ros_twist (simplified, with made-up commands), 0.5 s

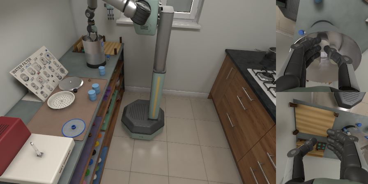R 436 -404 1222, 1 -1 -100, -28 96 -1, 25, tips 0 -23 145, 23 21 147, 0 21 146, -23 20 146. L 520 -53 1109, 0 1 -100, 94 35 0, 5, tips 0 14 145, 23 -11 147, 0 -9 146, -23 -11 146. Base. Camera -24 1314 1723, 6 -75 -66, -99 -11 3

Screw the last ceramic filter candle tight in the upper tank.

right_twist: {linear: {x: 0.001, y: 0.000, z: 0.000}, angular: {x: 0.00, y: 0.00, z: 0.00}}
right_gripper: {position: 0.025}
right_thumb: {thumb_x: 0.000, thumb_y: 0.000, thumb_z: 0.000}
right_index: {index_x: 0.000, index_y: 0.000, index_z: 0.000}
right_middle: {middle_x: 0.000, middle_y: 0.000, middle_z: 0.000}
right_ring: {ring_x: 0.000, ring_y: 0.000, ring_z: 0.000}
left_twist: {linear: {x: 0.000, y: 0.000, z: -0.001}, angular: {x: 0.00, y: 0.02, z: -2.11}}
left_gripper: {position: 0.012}
left_thumb: {thumb_x: 0.000, thumb_y: 0.000, thumb_z: 0.000}
left_index: {index_x: 0.000, index_y: 0.000, index_z: 0.000}
left_middle: {middle_x: 0.000, middle_y: -0.005, middle_z: 0.001}
left_ring: {ring_x: 0.000, ring_y: 0.000, ring_z: 0.000}
cmd_vel: {linear: {x: 0.000, y: 0.000}, angular: {z: 0.000}}
